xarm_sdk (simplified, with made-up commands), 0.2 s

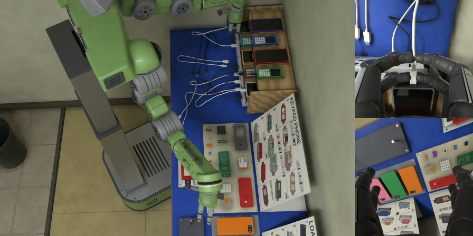R 98 -600 1007, 0 0 -100, 70 71 0, 126, tips 18 -74 147, 18 74 147, -18 74 147, -18 -74 147. L 656 145 900, -10 5 -99, 46 89 0, 0, tips 19 8 129, 18 -5 129, -18 -11 129, -18 11 129. Base. Camera -124 -968 2527, 17 44 -88, 88 -47 -6
right.set_servo_cartesian([97.6, -600.0, 1007.2, -179.9, 0.2, 135.4])
right.set_gripper_position(850)
right.move_thumb(18.4, -73.9, 146.7)
right.move_index(18.4, 73.7, 146.7)
right.move_middle(-18.4, 73.7, 146.7)
right.move_ring(-18.4, -73.7, 146.7)
left.set_servo_cartesian([656.3, 144.7, 899.5, -179.8, -6.4, 152.8])
left.set_gripper_position(0)
left.move_thumb(18.5, 7.9, 129.4)
left.move_index(18.4, -5.3, 129.4)
left.move_middle(-18.4, -11.4, 129.5)
left.move_ring(-18.4, 10.9, 129.4)
base.move(0.0, 0.0, 0.0)

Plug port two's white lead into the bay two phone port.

right.set_servo_cartesian([98.6, -600.5, 1006.7, -179.9, 0.1, 135.4])
right.move_index(18.4, 73.6, 146.7)
right.move_middle(-18.4, 73.6, 146.7)
right.move_ring(-18.4, -73.6, 146.7)
left.set_servo_cartesian([659.5, 143.7, 904.2, -180.0, -6.1, 152.8])
left.set_gripper_position(2)
left.move_thumb(18.5, -1.7, 123.6)
left.move_index(18.4, 9.5, 119.9)
left.move_middle(-18.4, 3.2, 121.2)
left.move_ring(-18.4, -3.6, 120.6)
base.move(-0.1, 0.1, 0.0)
